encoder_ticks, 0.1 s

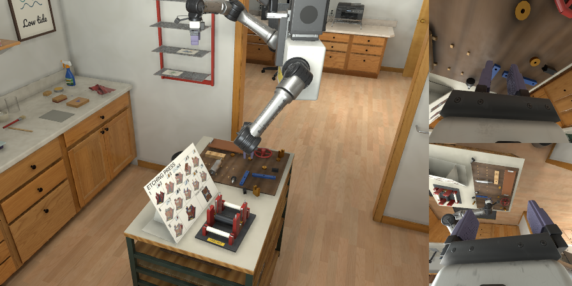R joints 122 21 -99 79 -62 98 -123, 544 -87 700, 0 0 -100, 0 -100 0, 94. L joints 43 30 -107 115 34 -76 11, 237 85 98, 0 -1 -100, -100 -4 0, 30. Torso joints 749. Base. Camera 345 1841 1195, 4 -86 -50, -100 -5 1
3432,2291,918,2949,1347,3165,654,94,2535,2392,833,3353,2433,1185,2169,30,749,0,0,2048

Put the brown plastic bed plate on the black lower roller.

3432,2291,919,2949,1347,3165,654,94,2536,2288,833,3294,2454,1159,2130,30,749,0,0,2048
